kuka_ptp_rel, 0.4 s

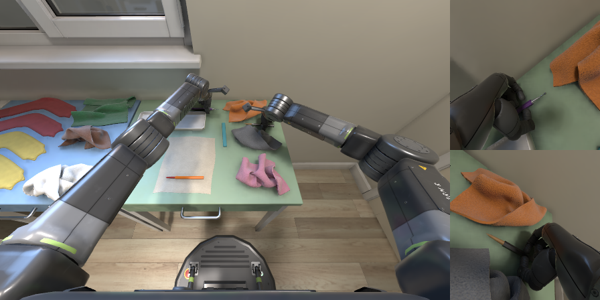R joints 75 32 -81 79 -141 65 -115, 641 -174 756, 0 1 -100, 99 -16 0, 1, tips 17 35 106, 19 56 107, 6 45 64, -10 42 58, -22 41 52. L joints 77 -2 -53 25 34 -52 24, 748 80 764, 0 0 -100, -100 4 0, 9, tips 18 -30 106, 18 -64 108, 6 -43 74, -10 -40 66, -21 -39 59. Torso joints 216. Base. Head 0 48. Camera 130 -1 1291, 58 0 -82, 0 -100 0

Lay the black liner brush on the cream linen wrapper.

R: PTP_REL {A1 0.10, A2 0.05, A3 0.04, A4 0.10, A5 0.05, A6 0.09, A7 -0.02}
R: GRIP(0.0)
L: PTP_REL {A1 0.89, A2 -0.61, A3 -4.52, A4 -3.02, A5 4.26, A6 2.53, A7 0.05}
L: GRIP(9.0)
